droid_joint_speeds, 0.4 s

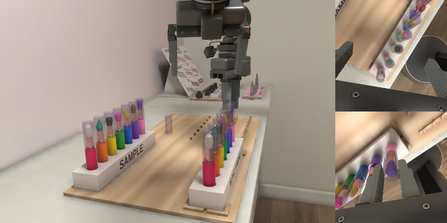R joints 106 13 -116 124 -64 1 52, 404 -110 145, 0 0 -100, -57 -82 0, 23. L joints 109 31 -102 123 -54 7 106, 455 78 260, 7 -42 -90, -98 -17 0, 110. Torso joints 780. Base. Camera 424 650 315, 18 -95 -24, -98 -18 -4

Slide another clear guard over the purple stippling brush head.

[0.00, -0.01, 0.01, 0.02, 0.00, -0.01, 0.02, 0.65, 0.01, 0.01, 0.00, 0.02, 0.00, -0.01, 0.01, 0.00, 0.000, 0.000, 0.000, 0.000]
